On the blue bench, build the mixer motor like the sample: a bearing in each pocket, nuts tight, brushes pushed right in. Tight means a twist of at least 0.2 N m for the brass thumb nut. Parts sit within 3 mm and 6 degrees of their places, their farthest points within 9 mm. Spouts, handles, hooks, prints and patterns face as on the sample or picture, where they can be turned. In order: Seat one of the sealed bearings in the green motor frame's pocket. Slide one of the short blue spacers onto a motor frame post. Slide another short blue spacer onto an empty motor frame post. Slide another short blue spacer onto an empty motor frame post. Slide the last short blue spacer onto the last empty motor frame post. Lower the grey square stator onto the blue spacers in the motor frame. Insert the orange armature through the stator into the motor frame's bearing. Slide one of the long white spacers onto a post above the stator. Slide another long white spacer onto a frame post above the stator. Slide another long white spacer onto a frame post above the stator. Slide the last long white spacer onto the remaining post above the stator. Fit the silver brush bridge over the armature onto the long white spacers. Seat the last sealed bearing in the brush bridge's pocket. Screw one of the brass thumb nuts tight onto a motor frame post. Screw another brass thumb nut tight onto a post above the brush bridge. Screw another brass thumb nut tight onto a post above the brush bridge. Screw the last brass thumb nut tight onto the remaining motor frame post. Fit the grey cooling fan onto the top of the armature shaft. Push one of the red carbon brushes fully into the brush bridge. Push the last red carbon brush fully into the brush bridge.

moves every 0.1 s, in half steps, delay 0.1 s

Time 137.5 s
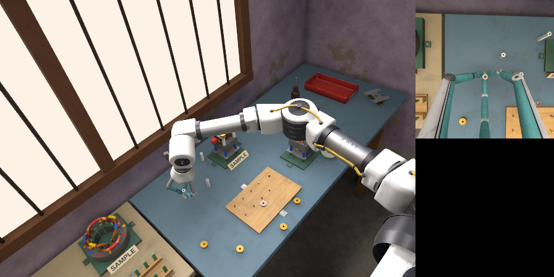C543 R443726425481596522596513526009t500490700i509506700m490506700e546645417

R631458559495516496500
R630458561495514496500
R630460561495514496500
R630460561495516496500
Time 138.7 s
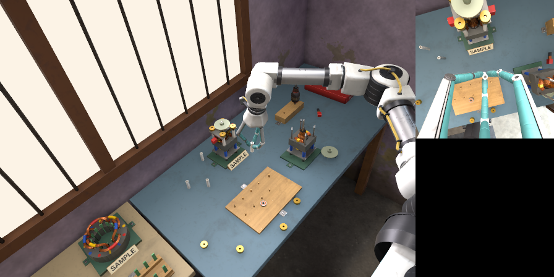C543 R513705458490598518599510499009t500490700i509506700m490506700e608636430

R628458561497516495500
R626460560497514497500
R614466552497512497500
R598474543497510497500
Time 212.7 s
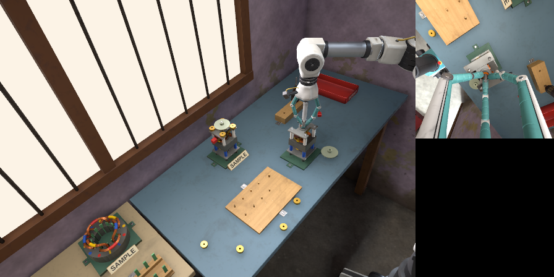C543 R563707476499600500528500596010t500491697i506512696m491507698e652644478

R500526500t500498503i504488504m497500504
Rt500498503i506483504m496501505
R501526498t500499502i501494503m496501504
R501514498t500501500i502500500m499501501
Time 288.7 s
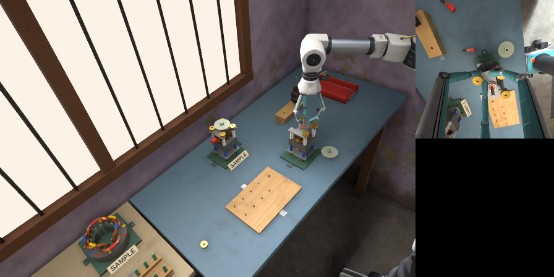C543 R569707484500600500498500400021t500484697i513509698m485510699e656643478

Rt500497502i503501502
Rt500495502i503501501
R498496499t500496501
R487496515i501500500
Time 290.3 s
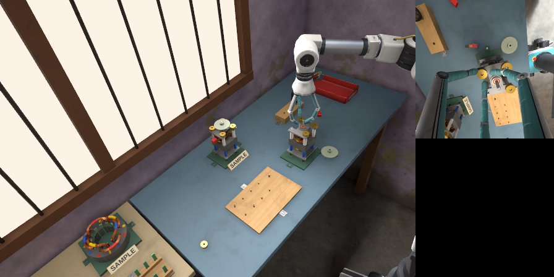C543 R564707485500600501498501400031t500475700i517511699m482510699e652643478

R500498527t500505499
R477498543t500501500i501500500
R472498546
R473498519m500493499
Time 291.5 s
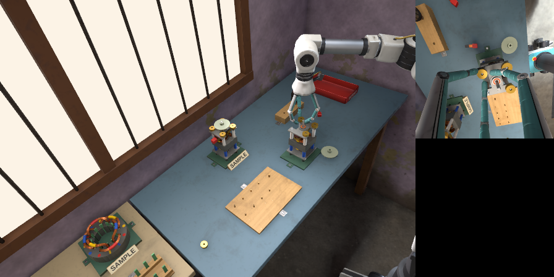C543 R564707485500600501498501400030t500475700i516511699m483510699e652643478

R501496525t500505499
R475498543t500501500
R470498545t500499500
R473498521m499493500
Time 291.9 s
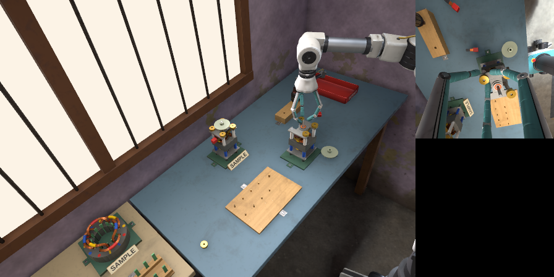C543 R565707489500600500499500400032t500481699i518510699m482520700e654643478

R477498487m503490498
R473498457m501497499e477494500
R471496450502494501500m500499500
R483496466500470500500i495502499
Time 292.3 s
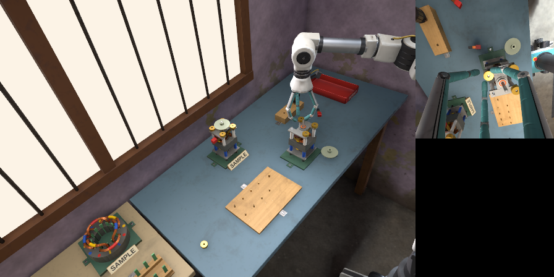C543 R561707488501600500498500400031t500479699i524508700m483509699e649643478

R503496488500438500500i491502499
R523498507500402500500i494499499
R530498513499386502500
R522498511500414500500
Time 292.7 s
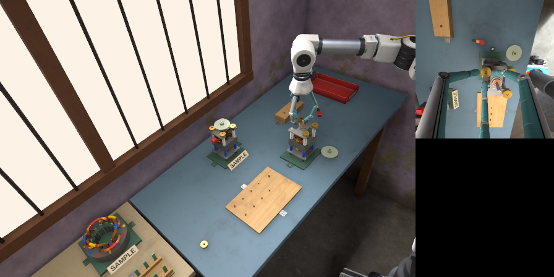C543 R562707486501600500537500407029t500479699i516514700m483510699e649642478

R509498505500454500500i499496499
Ri502499500
hold
hold
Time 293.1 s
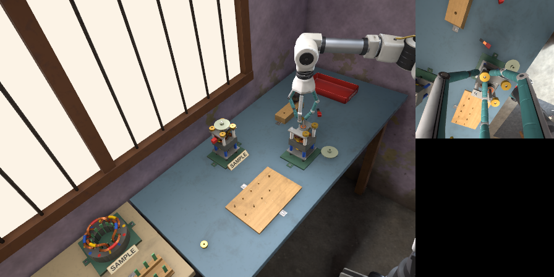C543 R564707488500600500563500422027t500479699i516510699m482510700e651643478

R501498496t500502500i499499500m503499500
Rt500505500i497498500m504498500
hold
R501498498500506500500t500502499i497498499m505497498
R501498498500538500500t500505498i493495497m510494496
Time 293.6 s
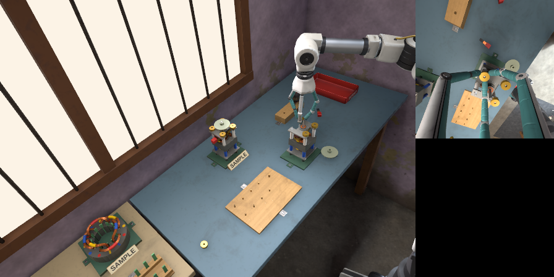C543 R564707487500600500563500422023t500483700i515509699m484509700e652643478

R501498498500576500500t500507497i490494496m512493495
R501498498500604500500t500508497i490495496m512492495e500498500
R501496498500614500500t500509497i488495496m512489495
R501496498500616500500t500510497i486495495m513487494
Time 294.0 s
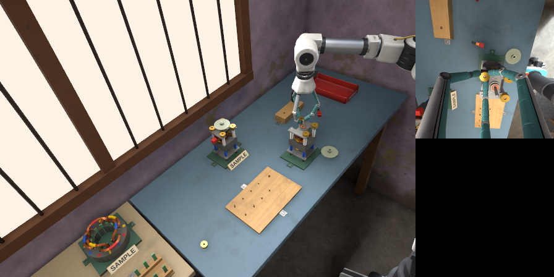C543 R563708487500600500523500403020t500484698i514507698m486511699e652643478

R501496498500616500500i484495495
R501496496500616500500
R501496496500608500500t500505498i488502497m507488496e500494500
R499496498501576498500t500506498i486504496m507484495
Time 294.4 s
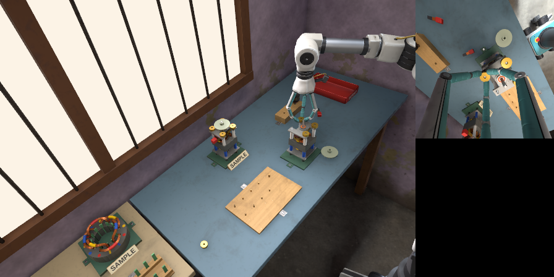C543 R564708487500600499455500411018t500485698i515503698m488512699e652643478

R499496498501540498500t500507498i484504496m508482495
Rt500508497i482504495m510480493
Ri481505495m510479493
Ri481506495
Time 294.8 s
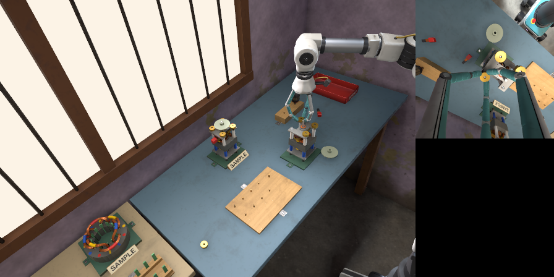C543 R564708487501600499434500425018t500485698i514503698m488512699e652642478

Rt500506498i489499497m507484496
Rt500502500i495501499m502495499
R498494499502494501500t500499500i501500500m500501500
R499494498500462500500t500499500i501501500m499501500
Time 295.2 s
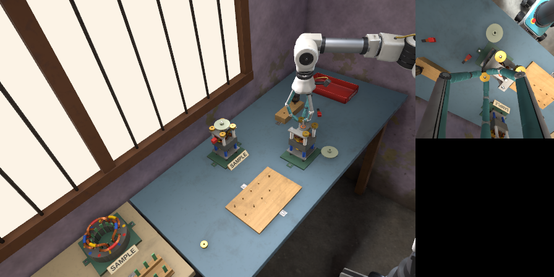C543 R564708487501600499434500425020t500485698i515502698m487512699e651642478

R499496498500424500500t500498500i501502500m498501500
R499498496500396500500t500498500i501502500m498501500
R501498496500386500500t500497500i501502500m497501500
R501498496500386500500m498501500
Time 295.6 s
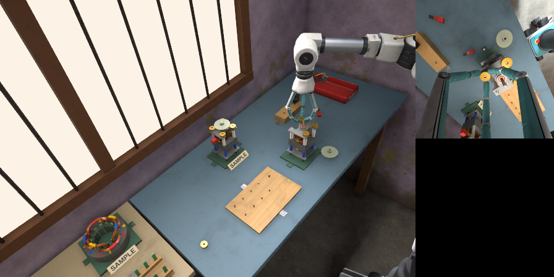C543 R563707488501600500473500404025t500482698i518505698m485514699e651642478

R501496498500386500500t500499500i501501500
R499498498500384500500t500498501i502503500m498499500
R499498498500390500500t500497501i502505500m497498500e504498499
R501498496500422500500t500497501i501505501
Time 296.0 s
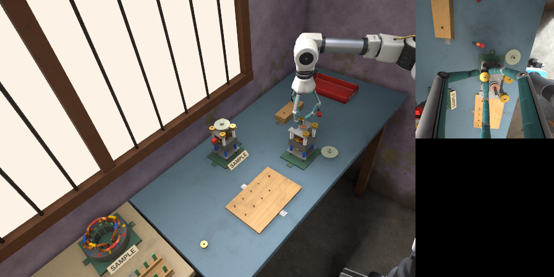C543 R564707488501600500541500409030t500479699i519507698m483514699e651643478

hold
hold
Rm499499500
hold
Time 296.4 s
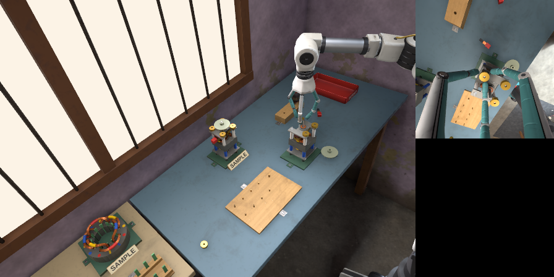C543 R564707488501600500563500422033t500477699i520511699m481512699e651642478

Rt500502500i498499500m501498500
R499498496t500504500i496498500m503498500
R499500498i496498500m504498500
Rt500504500i496498500m504498500
R501498498500504500500t500504500i497498500m504498500
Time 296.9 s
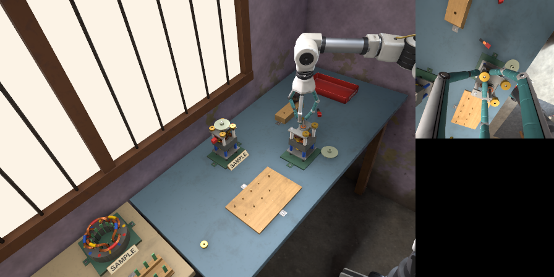C543 R564707487501600500563500422026t500481699i517509699m483510699e651642478

R501496496500530500500t500501500i497498499m503498499
R501496496500560500500t500508497i489494495m512493495
R501498498500584500500t500514495i481490492m519489492
R501498498502586501500t500515494i481491492m519488492
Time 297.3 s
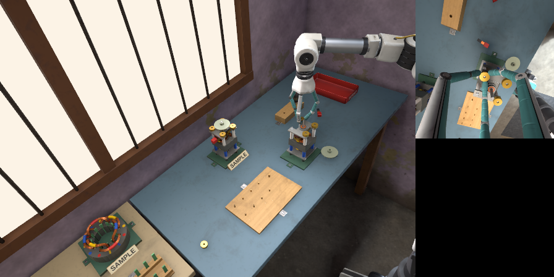C543 R564708487501600500550500414021t500483699i514507699m485509699e651642478

R501496498502562501500t500514495i480492493m518486493
Ri480495493m516483492
Rt500514495i477496492m516480491
Rt500516494i473495490m518477489
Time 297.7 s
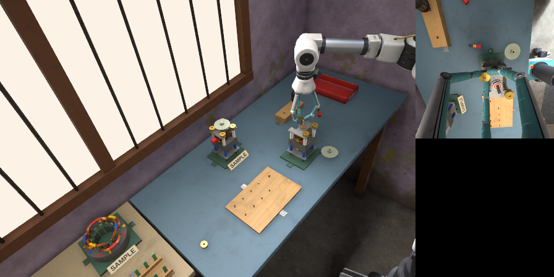C543 R564708488500600500513500401018t500486698i514503698m488512698e652643478

Rt500518493i470494489m521475488
R499496496500504500500t500519493i469494488m522474487
R499496496500520500500i469495488m522473487
R499496496500534500500i469496488
R499496498500532500500i468497488m521472487
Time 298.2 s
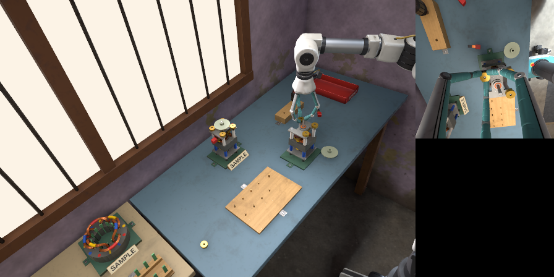C543 R564708488500600500506500400017t500486697i514503698m488512698e652643478

Rm521471487
Ri467498488m520470486
hold
Ri467500488m520469486
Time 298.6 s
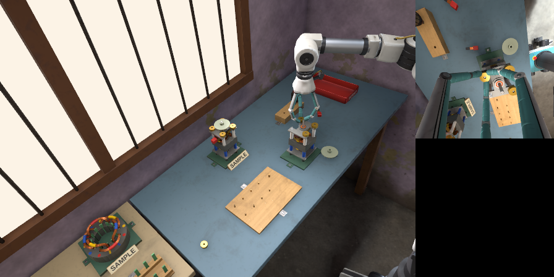C543 R564708488501600500495500400017t500486697i513503698m488512698e652643478

R499496498500504500500
R499496498500522500500i467501488m519468486
R499496498500540500500
R499496498502536501500
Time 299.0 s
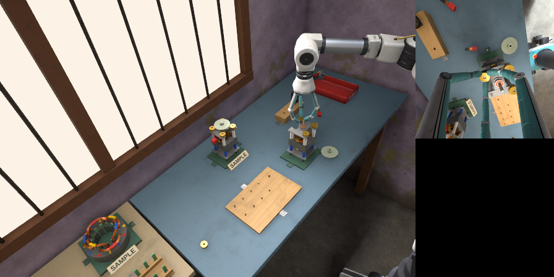C543 R564708487501600499489499401017t500486697i513504698m486510698e652643478

R499496498502522501500
Ri466502488
hold
hold
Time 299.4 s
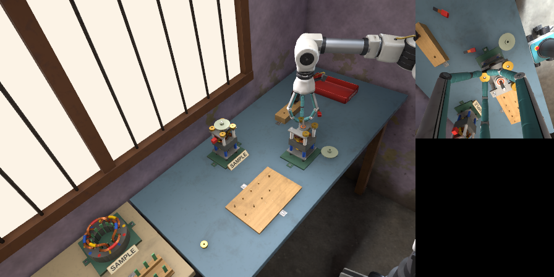C543 R564708487500600500477500403017t500486697i513504698m485509698e652643478

R497496497500536500500
R497496497500566500500
R497496497500562500500i466503487m521469485e500496500
R499496498500536500500
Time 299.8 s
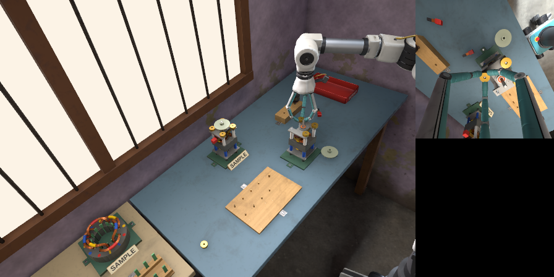C543 R564708487501600499456500410017t500486697i513504698m485509698e652643478

hold
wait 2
R496494499t500514495i476497491m520481490
R496490499t500505499i491501498m506491498
R499476498t500499500i500501500m499500500
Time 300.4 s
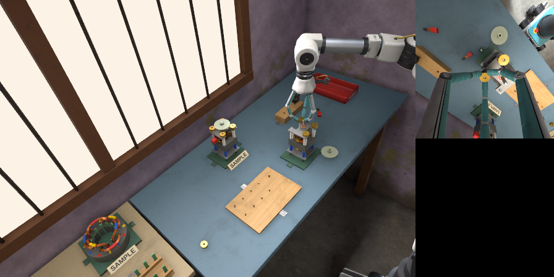C543 R564708487501600499448500414018t500486697i513504698m485510698e652642478

R497458495t500499500i500502500m498500500
R489430488502500501500t500498500i500502500m498500500
R478418475502496501500t500494500i505504500m495502500
R447434445500486500500t500492501i507506500m495502500
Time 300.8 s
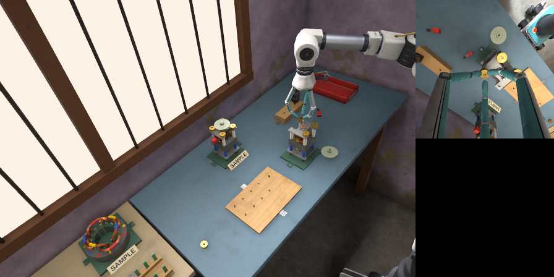C543 R563702487500600499448500415020t500485698i514505698m484510699e651640478

R419460416500478500500t500493502i506506501m496502501
R396486394501474498500m498501501
R389494388500472500500t500498501
R390496386500472500500t500499500m499500500e386488475
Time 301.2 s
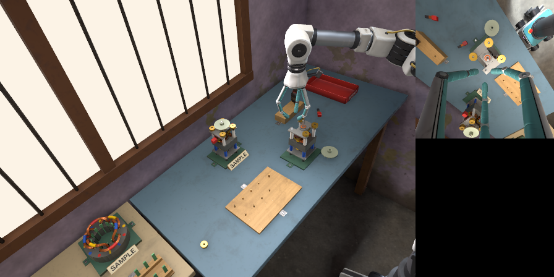C543 R551693476500600500457500410036t500476699i521512699m479513700e638636477

R392494387500472500500
R391494389500472500500
R391496389499472502500
R391496389499472502500
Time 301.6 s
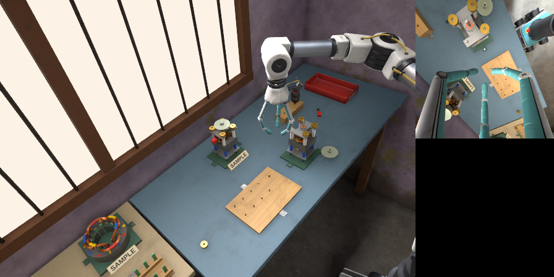C543 R532693456501600500473500404037t500475700i521512699m478513700e617633471

R392496387499472502500
R390494386501474502500
R390496386501474502500
R391496389501472502500
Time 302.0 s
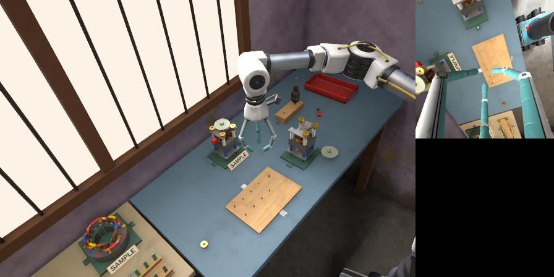C543 R512693437501600500489500401037t500475700i521512699m478513700e597633460

R391496389500472500500
R391496389500472500500
R395496390499474502500
R405496399501476502500
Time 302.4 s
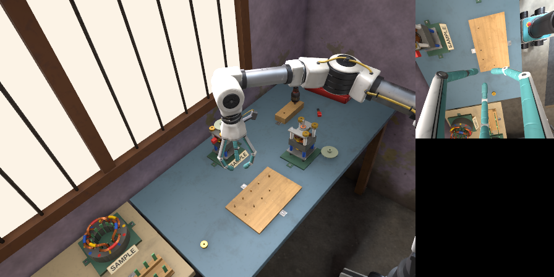C543 R493692418502600500506500400037t500475700i521512699m478513700e577632442

R419496416501478502500
R440496436501484502500
R459498457499490502500
R480498477
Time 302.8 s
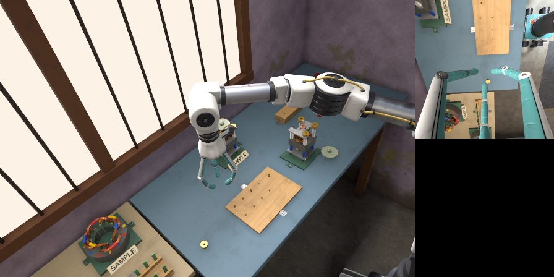C543 R477692403501600500520500402037t500475700i521512699m478513700e564632420

R493498489499498502500
hold
hold
hold
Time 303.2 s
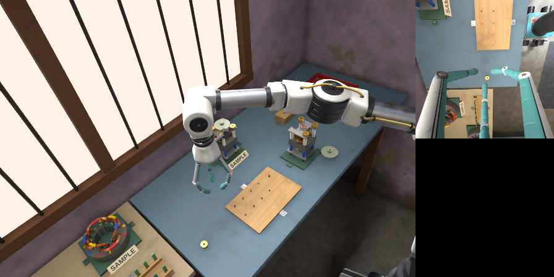C543 R474692400501600500522499402037t500475700i521512699m478513700e561632415

hold
hold
R504498499
hold
hold
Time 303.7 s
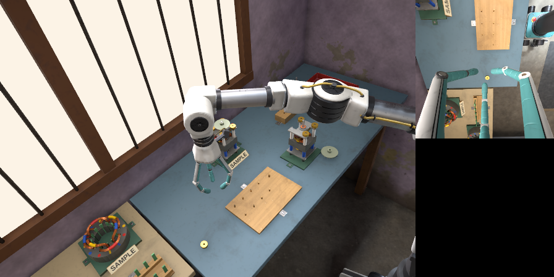C543 R475692400500600500522500402037t500475700i521512699m478513700e562632416

hold
R502500499
B499509500
B497524500
B495540500
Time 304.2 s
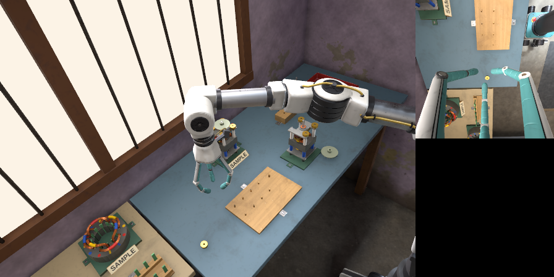C543 R475692400500600499522499402037t500475700i521512699m478513700e561632416

B493550500
B493551501
R494498492502500499500 B495543501
R503496505 B497526500
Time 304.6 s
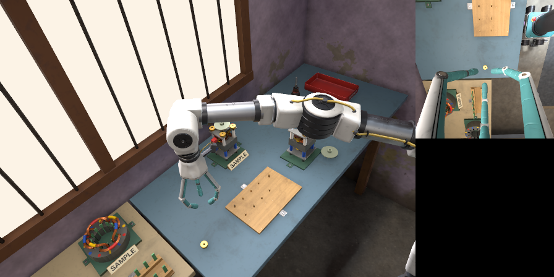C543 R462692384500600500522500402037t500475700i521512699m478513700e548633398

hold
hold
hold
hold
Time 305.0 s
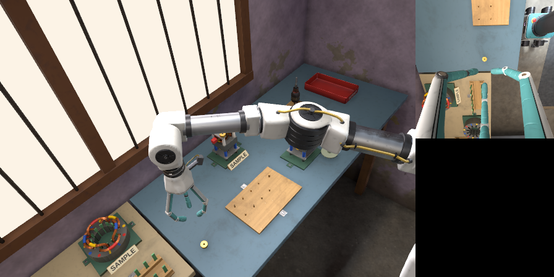C543 R457692378501600501522500402037t500475700i521512699m478513700e546632397

hold
hold
hold
hold
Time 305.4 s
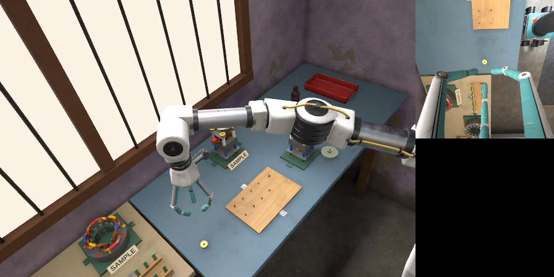C543 R459692380500600500522500402037t500475700i521512699m478513700e545632396

hold
hold
R504512499 B500500500
R502530499
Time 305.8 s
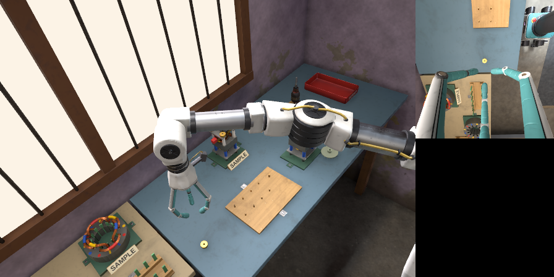C543 R458692379501600500522500402037t500475700i521512699m478513700e545632395

R502560499
R501584498
R502608499
R502626499
